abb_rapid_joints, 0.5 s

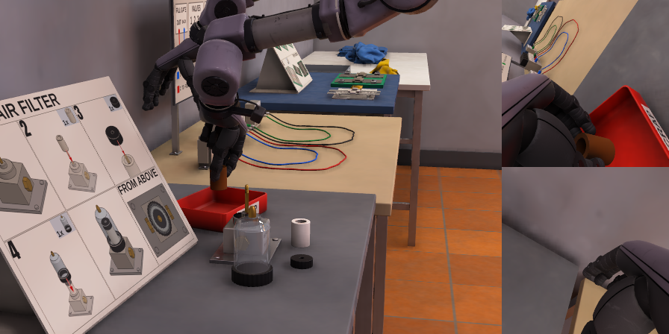R joints 39 -18 31 148 37 -153, 621 46 173, 0 0 -100, 100 0 0, 96, tips 15 -12 123, 26 105 124, 5 106 125, -16 106 122, -40 102 103. L joints 11 4 66 46 -68 -109, 462 199 86, 28 -2 -96, -1 100 -2, 25, tips 15 -25 124, 22 -65 125, 5 -65 125, -12 -42 59, -27 -39 53. Torso joints 772. Base. Camera -59 1463 410, 33 -91 -23, -94 -34 0
T_ROB_R: MoveAbsJ [38.9,-18.4,30.8,148.4,37.2,-153.3], vmax, fine, tool0;
T_ROB_R: g_MoveTo 96.0;
T_ROB_R: Set_thumb [15.0,-12.0,123.1];
T_ROB_R: Set_index [25.9,105.4,124.4];
T_ROB_R: Set_middle [5.0,106.3,125.3];
T_ROB_R: Set_ring [-16.1,106.2,121.7];
T_ROB_R: Set_little [-39.7,102.0,103.2];
T_ROB_L: MoveAbsJ [11.2,4.3,66.1,46.2,-68.3,-109.4], vmax, fine, tool0;
T_ROB_L: g_MoveTo 24.5;
T_ROB_L: Set_thumb [15.3,-25.4,124.2];
T_ROB_L: Set_index [22.1,-64.8,125.1];
T_ROB_L: Set_middle [5.0,-65.0,125.2];
T_ROB_L: Set_ring [-11.6,-41.9,58.5];
T_ROB_L: Set_little [-27.5,-39.2,53.0];
Set_torso [771.9];
Set_base [0.0,0.0,0.0];

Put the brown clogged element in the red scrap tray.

T_ROB_L: MoveAbsJ [15.2,4.0,54.4,48.5,-63.1,-115.8], vmax, fine, tool0;
T_ROB_L: g_MoveTo 8.3;
T_ROB_L: Set_thumb [15.4,-34.7,122.1];
T_ROB_L: Set_index [22.1,-60.8,124.1];
T_ROB_L: Set_middle [5.0,-60.3,123.5];
T_ROB_L: Set_ring [-11.6,-42.7,57.3];
T_ROB_L: Set_little [-27.5,-40.1,52.1];
